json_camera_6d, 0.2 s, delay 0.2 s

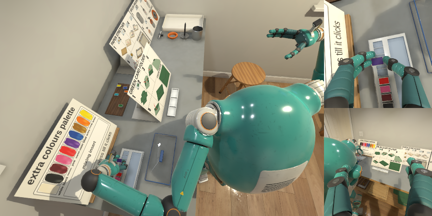R 530 -287 685, -97 23 6, -18 -88 43, 126, tips 0 -75 146, 12 74 147, -12 74 147. L -215 264 771, 14 3 99, 92 36 -14, 20, tips 0 19 145, 12 -14 145, -12 -22 147. Base. Camera 847, -7 -53 -84
{"right": {"position": [0.530, -0.287, 0.685], "rotation": [-0.151, -0.408, -0.900, -0.181, -0.884, 0.431], "gripper": 0.126, "thumb": [0.000, -0.075, 0.146], "index": [0.012, 0.074, 0.147], "middle": [-0.012, 0.074, 0.147]}, "left": {"position": [-0.215, 0.264, 0.771], "rotation": [0.360, -0.933, -0.021, 0.923, 0.359, -0.141], "gripper": 0.020, "thumb": [0.000, 0.019, 0.145], "index": [0.012, -0.014, 0.145], "middle": [-0.012, -0.022, 0.147]}, "base": [0.000, 0.000, 0.000]}

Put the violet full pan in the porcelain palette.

{"right": {"position": [0.530, -0.287, 0.685], "rotation": [-0.151, -0.408, -0.900, -0.181, -0.884, 0.431], "gripper": 0.126, "thumb": [0.000, -0.075, 0.146], "index": [0.012, 0.074, 0.147], "middle": [-0.012, 0.074, 0.147]}, "left": {"position": [-0.216, 0.306, 0.769], "rotation": [0.362, -0.932, -0.012, 0.922, 0.360, -0.140], "gripper": 0.005, "thumb": [0.000, 0.013, 0.143], "index": [0.012, -0.014, 0.145], "middle": [-0.012, -0.012, 0.144]}, "base": [0.000, 0.000, 0.000]}
